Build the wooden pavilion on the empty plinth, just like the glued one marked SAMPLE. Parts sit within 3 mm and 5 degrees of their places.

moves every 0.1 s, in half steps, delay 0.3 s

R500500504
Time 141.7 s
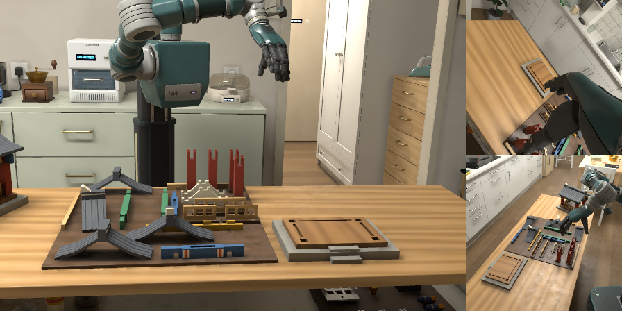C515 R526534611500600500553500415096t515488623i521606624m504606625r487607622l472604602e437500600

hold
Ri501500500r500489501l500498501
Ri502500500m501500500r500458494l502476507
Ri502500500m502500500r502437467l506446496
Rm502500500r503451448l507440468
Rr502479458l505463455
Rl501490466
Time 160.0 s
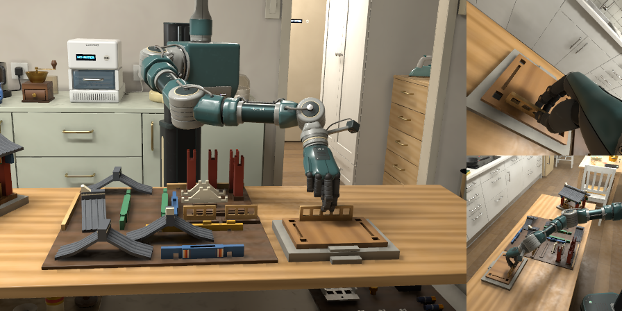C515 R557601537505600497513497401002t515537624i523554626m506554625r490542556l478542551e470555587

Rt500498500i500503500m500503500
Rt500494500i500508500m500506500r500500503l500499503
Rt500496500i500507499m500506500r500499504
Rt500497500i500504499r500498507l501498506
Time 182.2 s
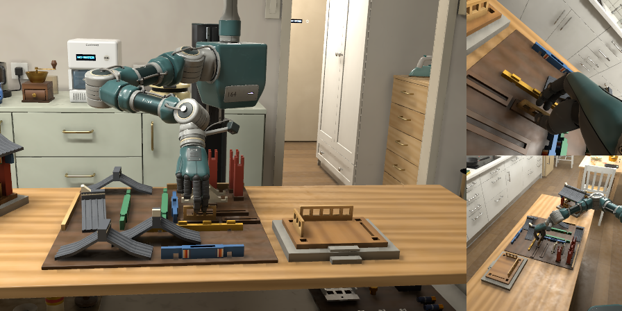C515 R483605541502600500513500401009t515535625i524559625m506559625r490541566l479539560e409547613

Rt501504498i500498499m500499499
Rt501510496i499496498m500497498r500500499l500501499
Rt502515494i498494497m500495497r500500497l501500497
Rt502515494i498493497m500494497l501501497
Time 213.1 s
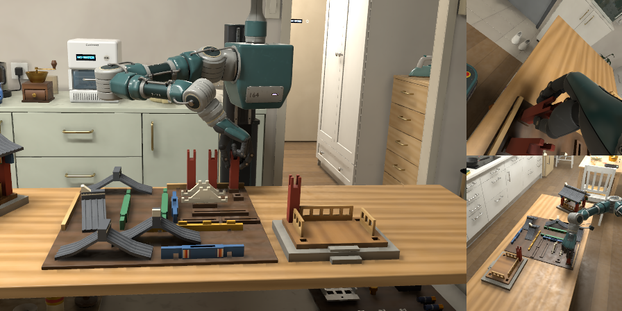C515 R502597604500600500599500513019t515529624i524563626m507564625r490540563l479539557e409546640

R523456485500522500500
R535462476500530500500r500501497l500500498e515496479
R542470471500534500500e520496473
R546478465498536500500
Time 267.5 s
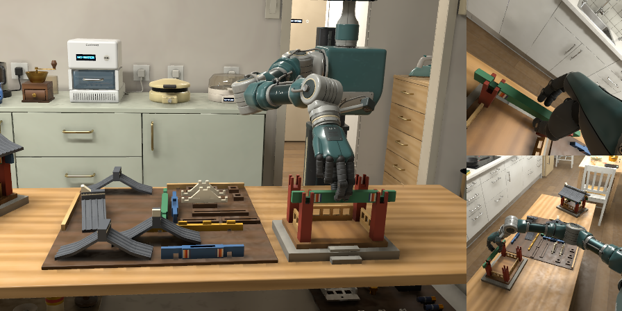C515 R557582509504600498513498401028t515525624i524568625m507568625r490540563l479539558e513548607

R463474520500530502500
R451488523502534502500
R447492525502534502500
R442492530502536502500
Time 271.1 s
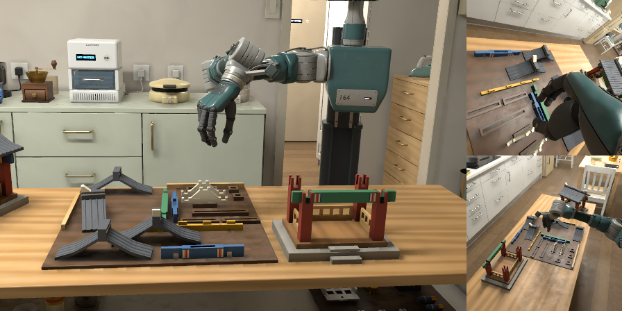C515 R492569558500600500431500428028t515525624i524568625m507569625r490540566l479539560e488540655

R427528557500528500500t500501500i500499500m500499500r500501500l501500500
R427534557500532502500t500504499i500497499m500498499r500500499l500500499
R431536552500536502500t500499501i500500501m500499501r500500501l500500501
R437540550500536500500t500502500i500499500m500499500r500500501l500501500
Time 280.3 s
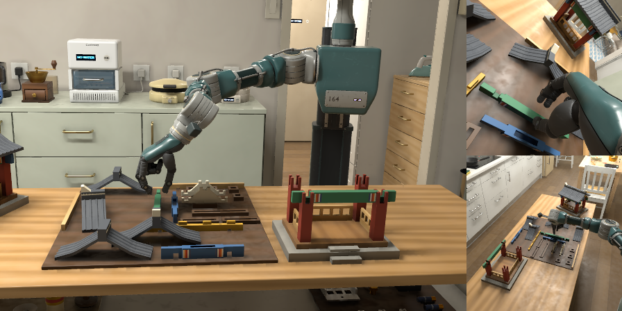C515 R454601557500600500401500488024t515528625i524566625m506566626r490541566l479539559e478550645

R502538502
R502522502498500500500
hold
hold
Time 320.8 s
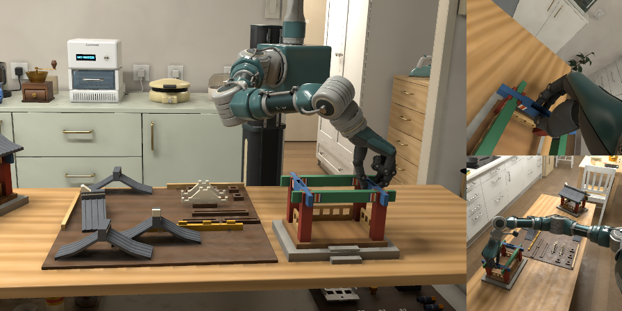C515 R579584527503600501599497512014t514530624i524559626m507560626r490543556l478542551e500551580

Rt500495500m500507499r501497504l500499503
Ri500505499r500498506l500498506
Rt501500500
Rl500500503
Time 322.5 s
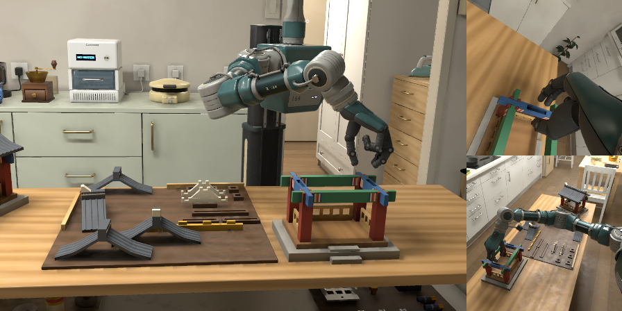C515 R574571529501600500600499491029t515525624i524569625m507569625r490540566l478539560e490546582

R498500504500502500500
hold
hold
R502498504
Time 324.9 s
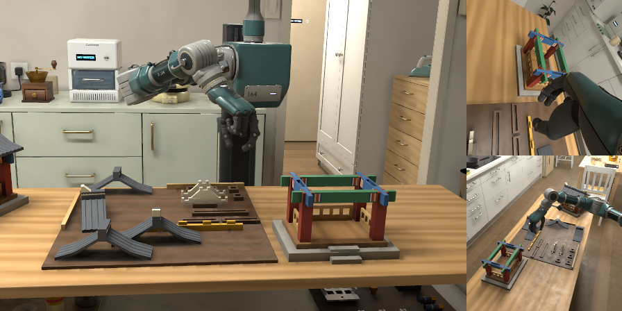C515 R505569548500600500590499457029t515525624i524569625m507569625r490540566l478539560e433546617

hold
hold
hold
R489504517500510500500t500503500i500498500m500497500
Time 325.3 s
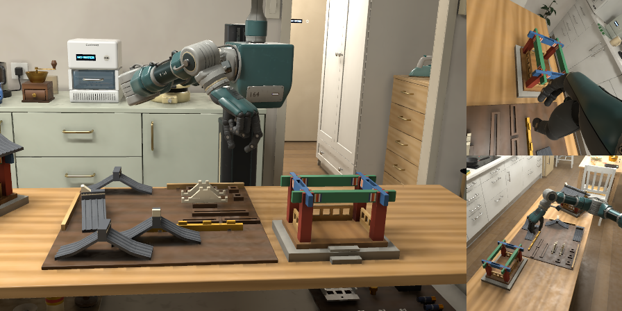C515 R505569548500600500590500457029t515525624i524569625m507569625r490540566l478539560e433545616

R474510532500520500500t500504500i500496500m500495500
R462516540498530500500m500496500
R464518538498534500500t500503499i500499500m500499500
R468520536500534500500t500508498i499497499m500497499r500500498l501500498
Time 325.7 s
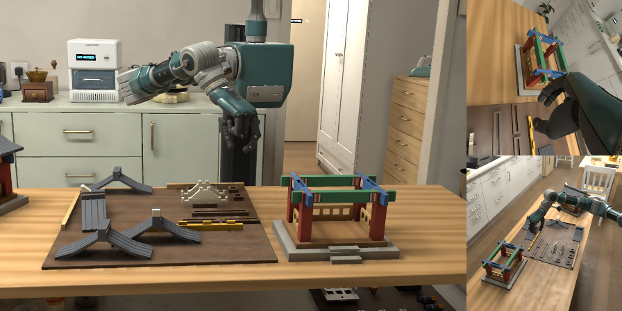C515 R504570550500600500588500453026t515527624i524568625m507567625r490540566l478539560e432546617

R472520536500534500500t500501500i499500500m500499500r501500500l501500500
R474520534500536500500t500504499i500498500m500497499r500500499l501500499
R474522532500536502500t501508498i500496499m499495498r500500497l500500498
R476522528500536502500t500497501i501500501m500502501r500500501l500500501
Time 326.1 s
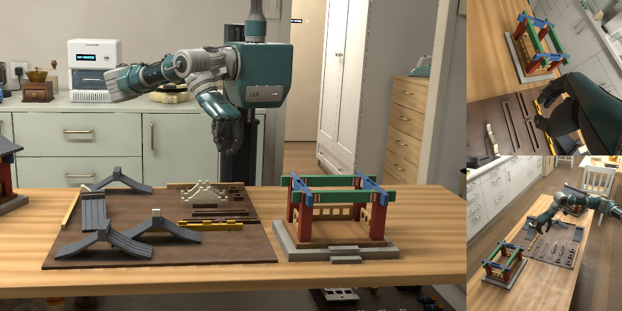C515 R496574557501600500575499434016t515533623i523564625m507563625r490540565l479539559e420546627

R480524525500536500500r500500502
R479524523500536500500i500502501r500500502
R481526523500534500500m500501500
R483530523500534500500
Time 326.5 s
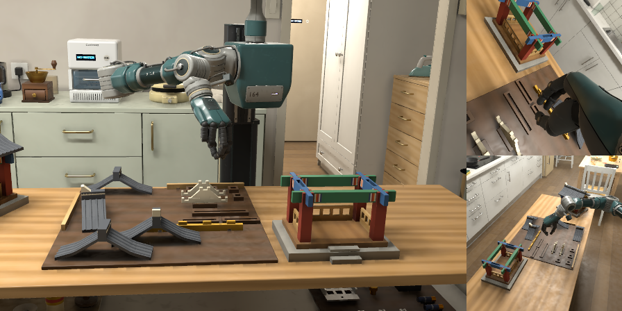C515 R490579563500600500555500416013t516534623i524563625m506562625r490540565l479539559e413545634

R483534521500534500500
R485536519500532502500
R489540515500528502500
R495542512500520500500
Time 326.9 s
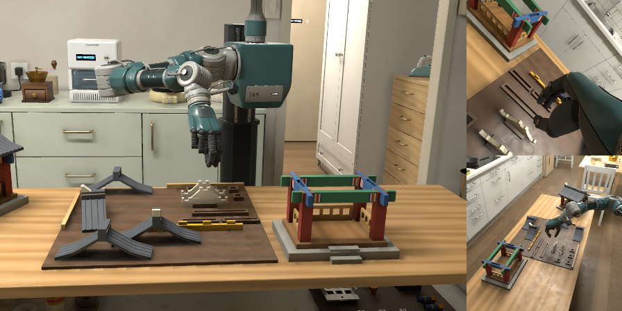C515 R486585567500600500532500405019t515530624i523564626m506564625r490540566l479539560e410545638

R497540508500512500500
R498524506
hold
R502500502
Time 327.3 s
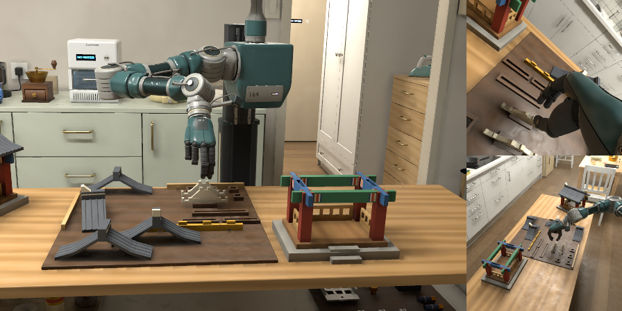C515 R484593570500600500515500401019t515530624i523564626m506564625r490540566l479539560e409546639

hold
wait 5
R500516502500500498500
R500532504500500496500
R500540504500500496500
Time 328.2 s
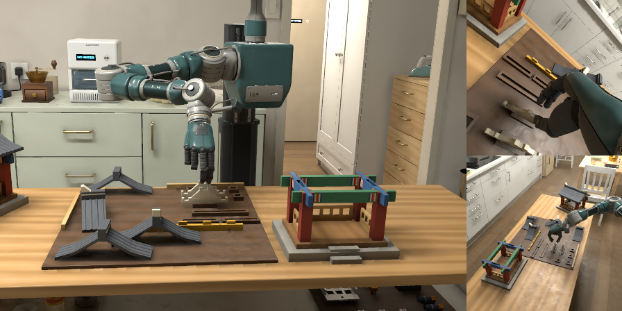C515 R484596570500600500513500401019t515530624i523564626m506564625r490540566l479539560e409547639

R502538504
R502532504
R502524504
R500512502500500500500
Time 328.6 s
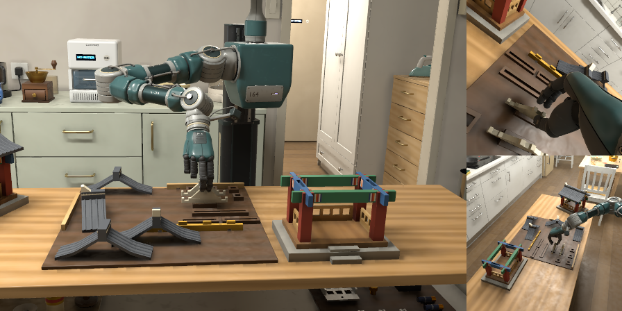C515 R484603570502600500513500401019t515530624i523564626m506564625r490540566l479539560e409548640

hold
hold
hold
Rt500505500i500494500m500495500
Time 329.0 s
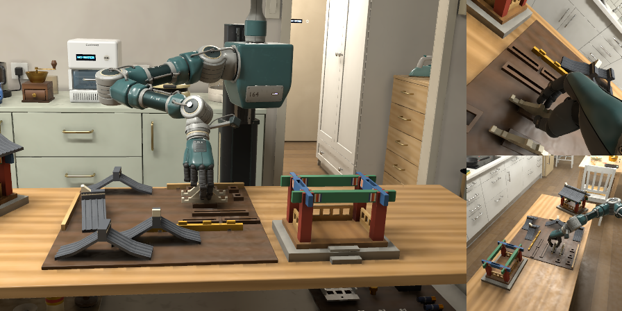C515 R484607570502600500513500401019t515530624i523564626m506564625r490540566l479539560e409550640

hold
Rt500505500i500494500m500495500
Rt500505500i500494500m500495500
R502500502t500504500i500494500m500495500
Rt500501500m500495500
Rt500503499i500497499m500499499
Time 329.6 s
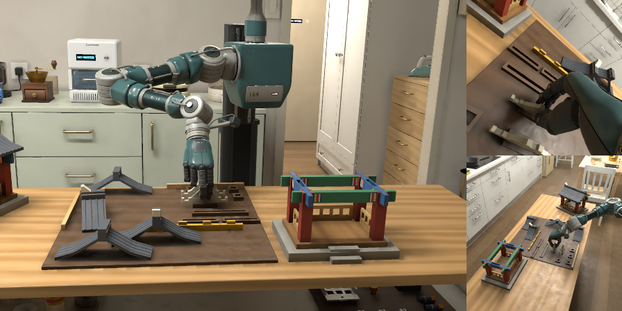C515 R484607570503600501513500401010t515534624i523559626m506560625r490540566l479539560e409550640

Rt501509497i499495498m500498498r500500499l500500499
Rt501515495i498494497m499496497r500500497l500500497
Rt501516494i498492496m499494497
R500488502r500500497l501500497e498488500
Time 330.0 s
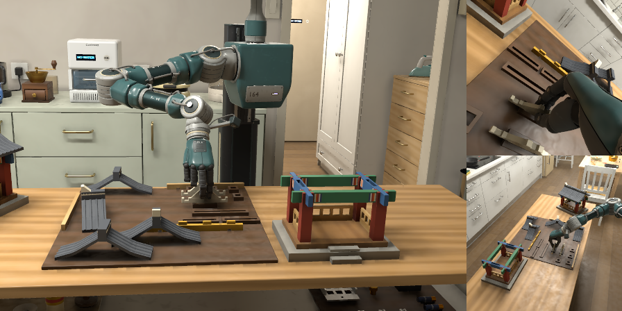C515 R484607570503600500513500401005t515535625i524555626m506555626r490540566l479539560e409550640

R500470502i498491497r500500497
R502444500500496500500t502514495r500500497l501501498
R506426498500490500500
R505414492500480500500r500500497l500500498
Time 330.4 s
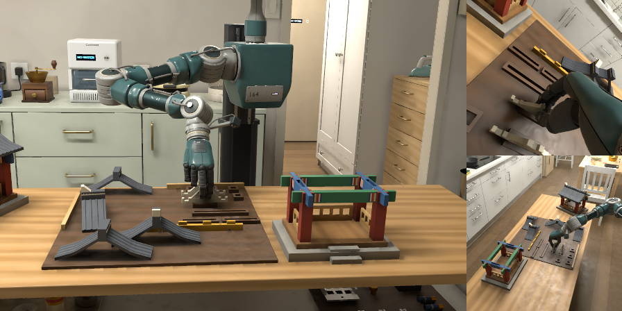C515 R484607570503600501513500401003t515537624i524555626m506556625r490540563l479539557e409549640

R507414488500470502500
R509420483500464502500r500501498l500500498
R513432481500462500500
R515442479500462500500
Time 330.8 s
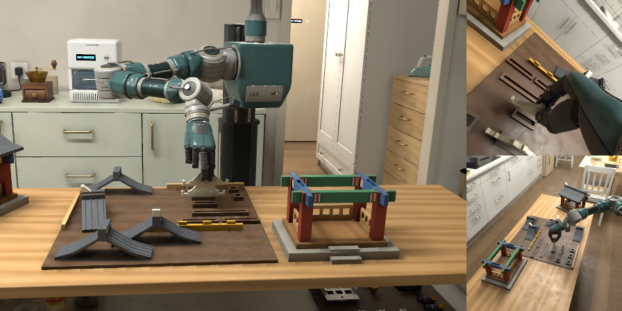C515 R484595570503600501518500402003t515537624i524555626m506556625r490540560l479540555e409545640

R514446475498462500500r499501499l500501499
R516450473498464500500
R516456473498466500500
R516462473500470502500r500501499l500501499
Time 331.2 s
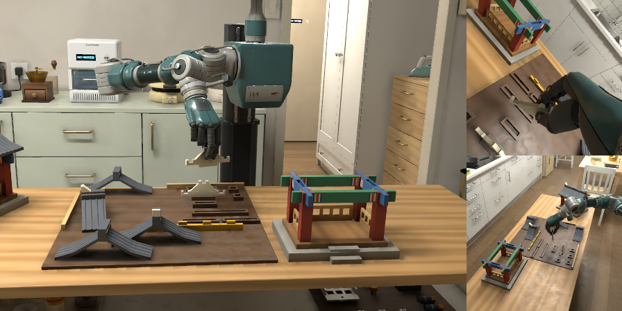C515 R486578565501600501546500411003t515537624i524555626m506556625r491541558l479540552e410543637

R514466475500476502500
R511476483498484500500
R506488494498492500500
hold
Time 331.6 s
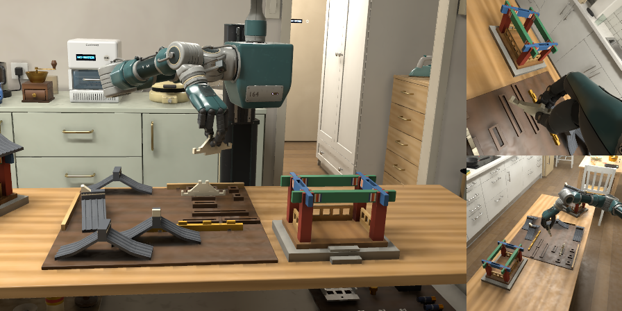C515 R489569559500600500566500425003t515537624i524555626m506556625r490542557l478541551e416543631

hold
hold
B504499505
B513496519
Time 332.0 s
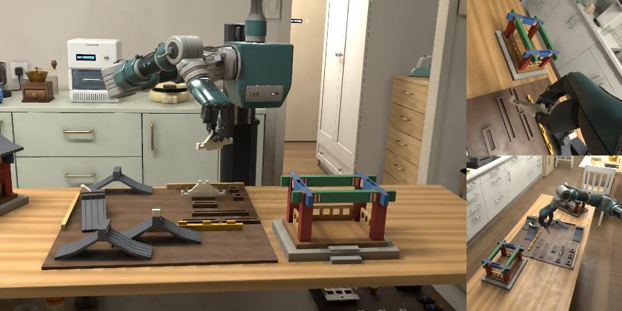C515 R490566556500600500572500431003t515537624i524555626m506556625r490542556l478542551e418543628

B525493538
B536490553
B541489559
B538490555
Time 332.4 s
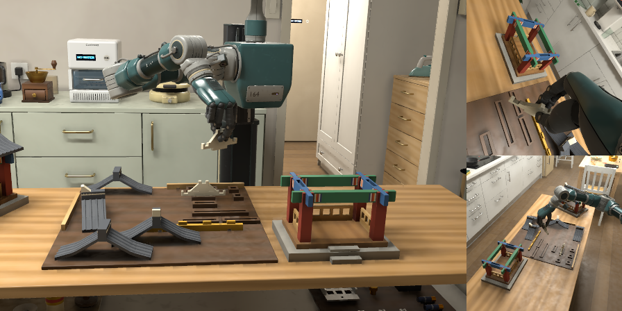C515 R496565553500600499574499433003t515537624i524555626m506556625r490542556l478542551e420543624

B528492542
B515496522
hold
hold
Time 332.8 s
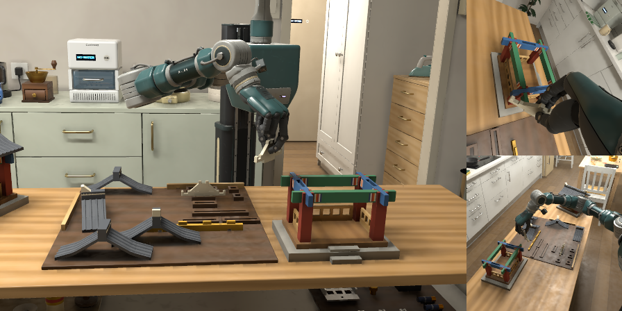C515 R522567536500600500583500445003t515537624i524555626m506556625r490542556l478542551e438544594

hold
hold
hold
hold
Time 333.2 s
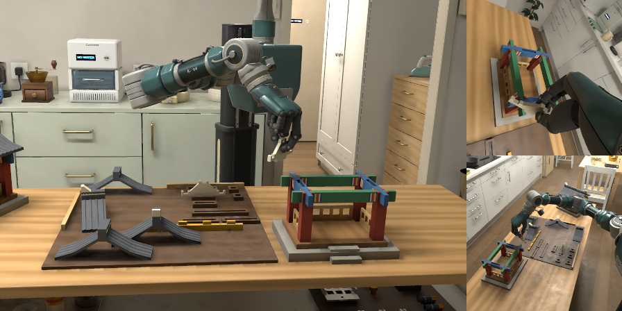C515 R528565534500600499585500448003t515537624i524555626m506556625r490542556l478542551e442543588

hold
hold
R510500493500490498500
R521504481500480498500
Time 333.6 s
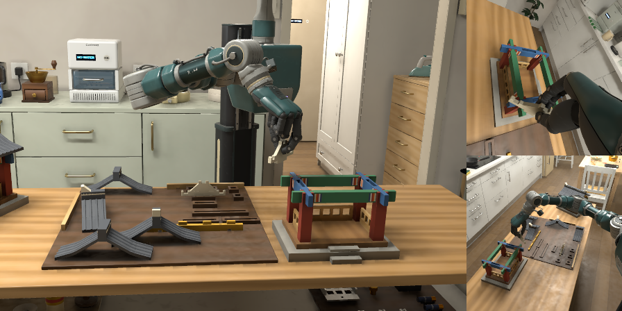C515 R529566533500600500585500448003t515537624i524555626m506556625r490542556l478542551e442543588

R526508474498472496500
R525506476498466496500
R521506479500464496500
R519506481500464498500
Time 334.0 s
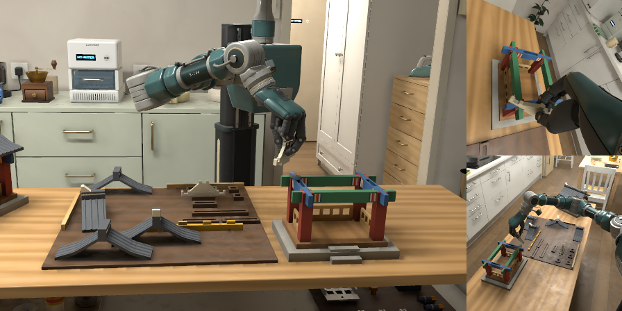C515 R531567530501600500590499456003t515537624i524555626m506556625r490542556l478542551e445544586

R517508485500466498500
R515508487500466498500
R513510489500468498500
R511510491500472498500
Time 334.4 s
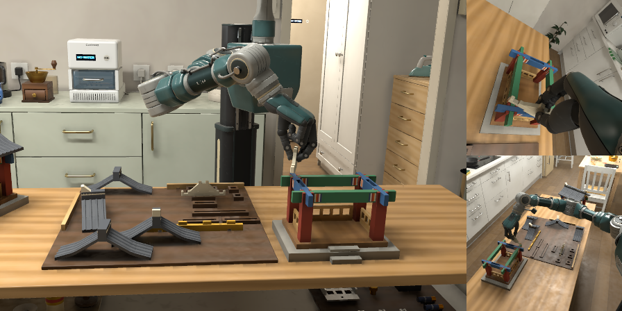C515 R536568525503600500598497481003t515537624i524555626m506556625r490542556l478542551e454546582

R508512496500478498500
R504512498500484500500
R502510500498490500500
hold
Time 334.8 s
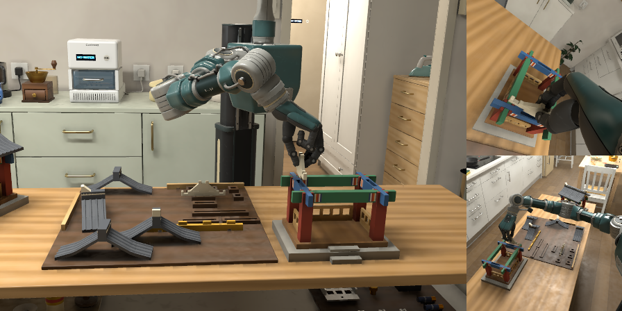C515 R538571522505600501600495503003t515537624i524555626m506556625r490542556l478542551e462547579

R500498504500500500500
hold
hold
R500504502502500502500
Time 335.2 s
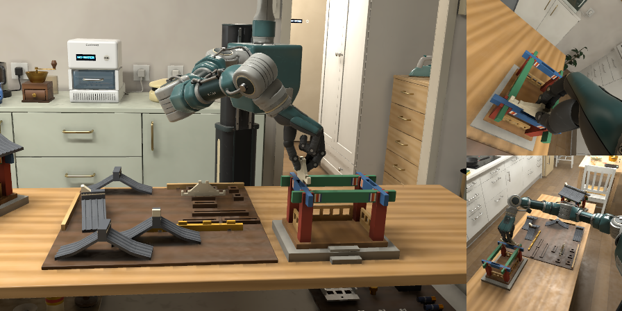C515 R539573522505600501599495509003t515537624i524555626m506556625r490542556l478542551e465548578

R498508502i498490496r500501500
R500510502502500500500
R500510504
R500510504
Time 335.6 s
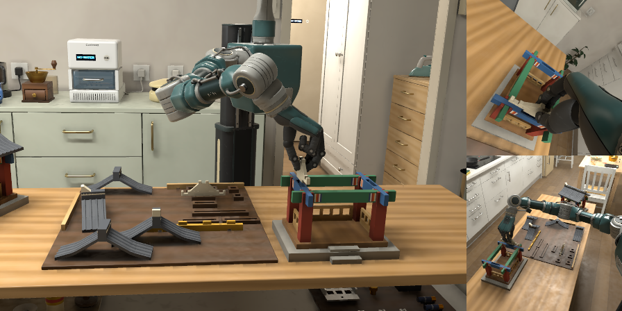C515 R539573522505600502600495508003t515537624i524555626m506556625r490542556l478542551e465548578

R500510504
R500508504
R500504504
hold
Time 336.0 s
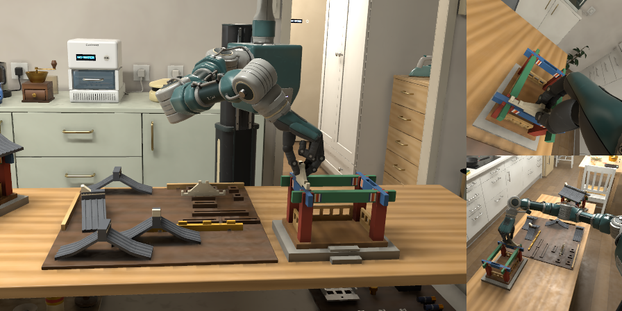C515 R538576522505600503600495508003t515537624i524554626m506556625r490543556l478542551e465549578

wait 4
R500498504
hold
hold
R500500504t502509498i499494498m500496499
Rt500502500i500498500m500499500
Rt500499500i500501500m500501500
Ri500501500m500502500
R500500504t500499499i499502499m500502499
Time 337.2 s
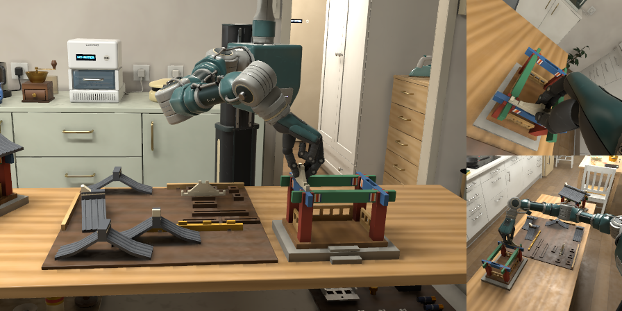C515 R538577522505600503600495508004t515536624i524555626m506556625r490543556l478542551e465550579

Rt500498500i500503500m500503500
Rt500493500i500509499m500506500r500499502l500499501
Rt500494500i500508500r500498504l501497503
Rt501497500i500505500r500499503l500499504
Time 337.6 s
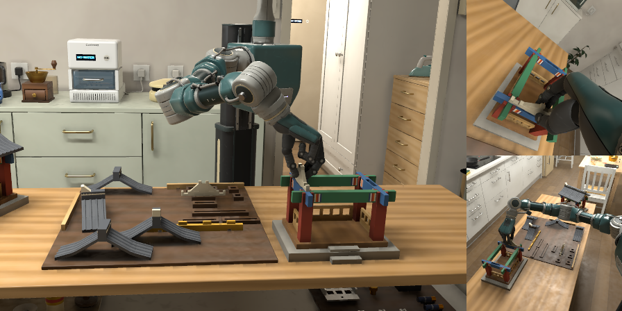C515 R538577522505600503600495508008t514535624i523557626m506558625r490543556l478542551e465550579

Rr500499506l500499503
R500492502m500501500l500501504
R500476502r500499505
R502460504500498500500r500500502
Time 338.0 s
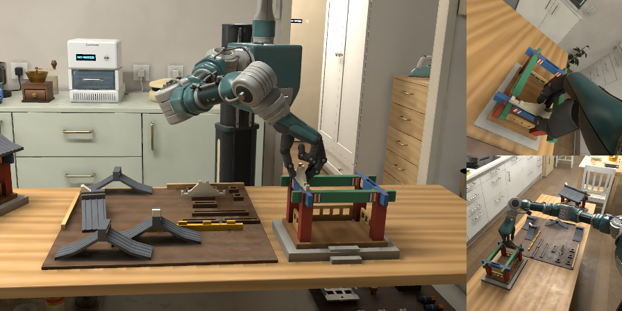C515 R538577522505600503600495508020t515529624i524565626m506564625r490541560l478540554e465550579

R505448510498494502500r500500502l500500501
R507446516498486502500e517470491
R510456525498476502500
R512470533498468502500l501499502
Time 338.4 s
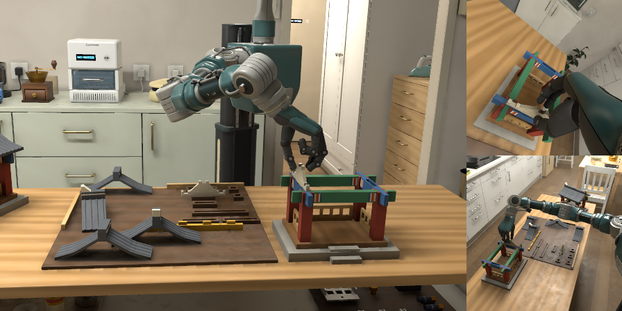C515 R538571522505600503599495509020t515529624i524565626m506564625r490540565l478541558e466548578

R516478537498466502500
R517480541498466502500l500499501
R519484547498466502500
R519484549498468502500
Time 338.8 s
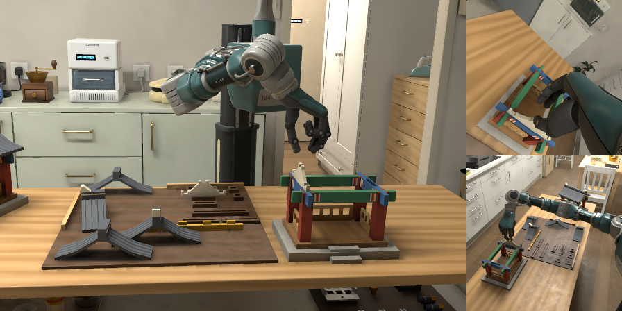C515 R540563527503600502596497528020t515529624i524565626m506564625r490540566l479540559e469543577

R521486551500470502500l501500500
R521488551500474502500
R519490549500478502500
R515492541498484500500
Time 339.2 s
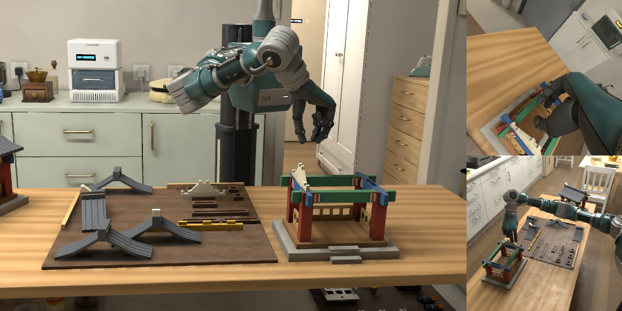C515 R543560535501600500588499547020t515529624i524565626m506564625r490540566l478539560e473543576

R510496525500490500500
hold
R502498504500500500500
hold
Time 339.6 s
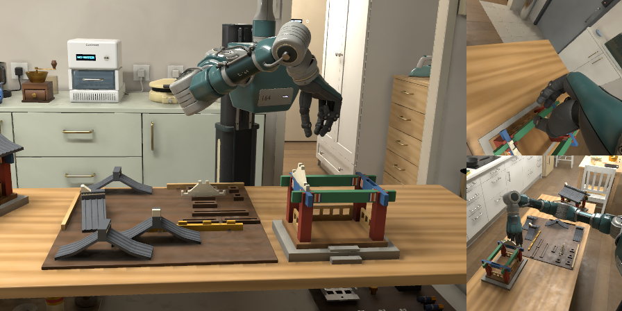C515 R548558545500600499579500562020t515529624i524565626m506564625r490540566l479539560e475543576

hold
B499500500
B497496502
B492490506
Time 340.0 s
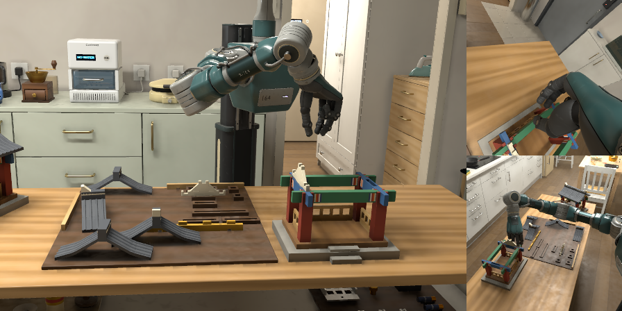C515 R548558545500600500578500562020t515529624i524565626m506564625r490540566l479539560e475543575

B488483511
B483477514
B479472517
B475466520
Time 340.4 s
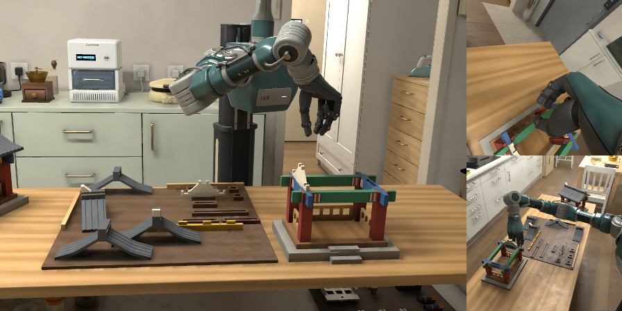C515 R547558546500600500577500563020t515529624i524565626m506564625r490540566l479539560e474543575

B471461524
B468457526
B466453528
B464450530
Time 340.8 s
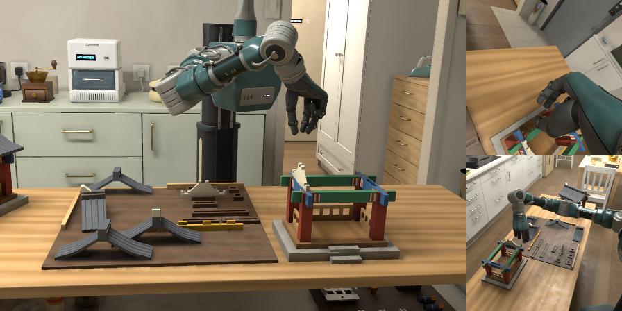C515 R538558549500600500574500567020t515529624i524565626m506564625r490540566l479539560e465543575

R500500502 B462447532
B461446533
B461444534
B460444534
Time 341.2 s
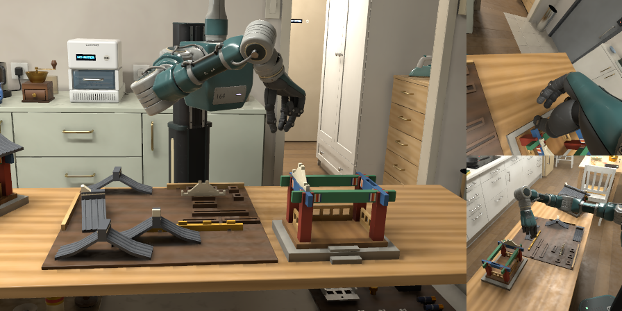C515 R526558553500600500568500573020t515529624i524565626m506564625r490540566l479539560e451543572

B460444534
B461446533
B463448532
B464451530
